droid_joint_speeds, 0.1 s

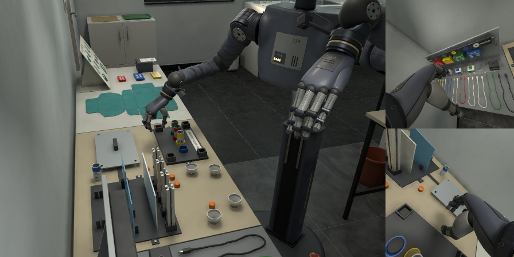R joints -30 39 18 118 27 -59 28, 374 -444 925, 0 0 -100, 95 -31 0, 43, tips 15 18 124, 24 76 125, 6 76 125, -10 40 66, -21 39 60. L joints 99 58 -72 92 75 -84 33, 600 329 1325, 0 0 -100, -100 0 0, 96, tips 15 12 123, 21 -106 124, 4 -106 125, -13 -107 122, -28 -104 102. Torso joints 849. Base. Camera 1202 595 1638, -63 -62 -48, -70 71 1

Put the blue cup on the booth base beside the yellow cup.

[1.01, 0.02, -0.57, -0.55, -0.20, -0.28, 0.13, 0.55, 0.000, 0.000, 0.000, 0.000, 0.000, 0.000, 0.000, 0.000, 0.000, 0.000, 0.000, 0.000, 0.000, 0.000, 0.000, 0.00, -0.01, 0.00, -0.01, 0.00, 0.00, 0.00, 0.00, 0.000, 0.000, 0.000, 0.000, 0.000, 0.000, 0.000, 0.000, 0.000, 0.000, 0.000, 0.000, 0.000, 0.000, 0.000, 0.000, 0.000, 0.000, 0.00]
